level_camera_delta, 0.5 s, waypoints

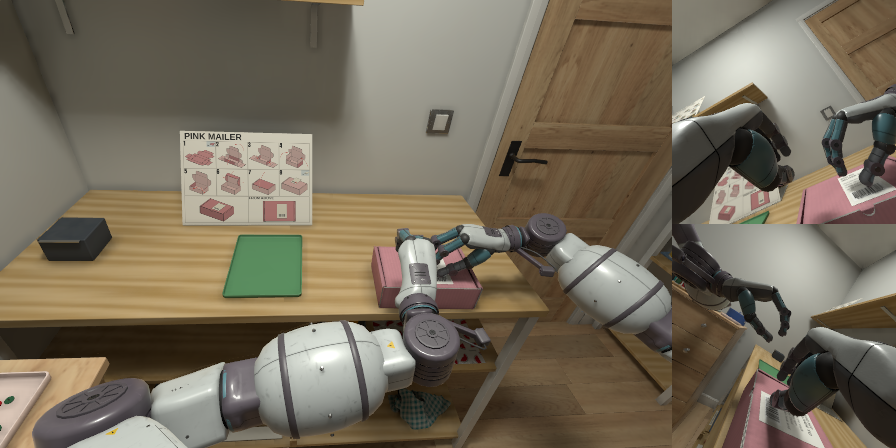R 284 533 626, -67 74 1, -74 -67 0, 20, tips 26 34 155, 30 75 154, 6 75 155. L 184 462 563, 3 55 83, 8 83 -55, 18, tips 21 -39 154, 30 -77 154, 5 -77 154. Base. Camera 649, 3 56 83, 100 -6 0

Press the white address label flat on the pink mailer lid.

R500526497499500500494t495506498i500499500m500500500 L500502501500500500501t500500500m500501500 B500500500
